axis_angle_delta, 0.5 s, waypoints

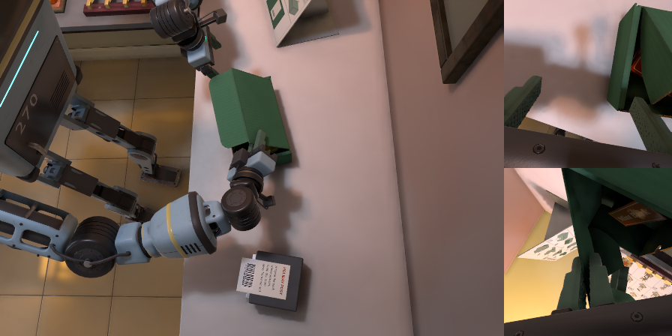R 584 67 147, -11 91 -39, -65 -36 -67, 6. L 420 255 122, 31 15 -94, 42 -91 -1, 100. Base. Camera 736 -255 1005, -16 27 -95, 96 27 -9

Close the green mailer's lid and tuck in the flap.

right position: 0.7 -1.2 1.2; rotation: -0.28 0.78 -0.56 16.1; gripper: 0.0
left position: 0.0 0.0 -0.1; rotation: 0.72 0.47 -0.50 0.2; gripper: 10.0
base: 0.0 0.0 0.0
